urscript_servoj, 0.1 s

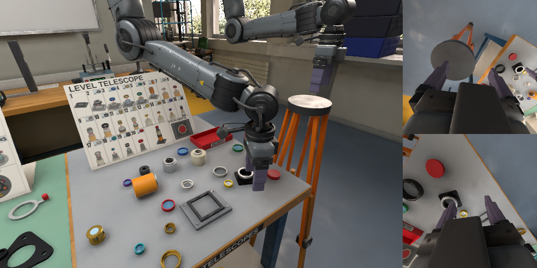R joints 11 1 -13 64 -10 -74 -22, 461 -164 903, 0 0 -100, 70 -72 0, 67. L joints 10 -1 -8 92 0 -102 8, 488 184 1078, 0 0 -100, 0 -100 0, 94. Torso joints 725. Base. Camera 653 -563 1272, -61 63 -48, 74 68 -4
servoj([0.1841, 0.0100, -0.2206, 1.1186, -0.1706, -1.2924, -0.3925]) # right
rq_move(72) # right
servoj([0.1803, -0.0262, -0.1329, 1.6034, -0.0073, -1.7857, 0.1426]) # left
rq_move(0) # left
set_torso([0.725])
set_base([0.000, 0.000, 0.0000])

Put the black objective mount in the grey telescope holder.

servoj([0.1220, 0.0193, -0.2764, 1.2024, -0.1894, -1.3102, -0.4037]) # right
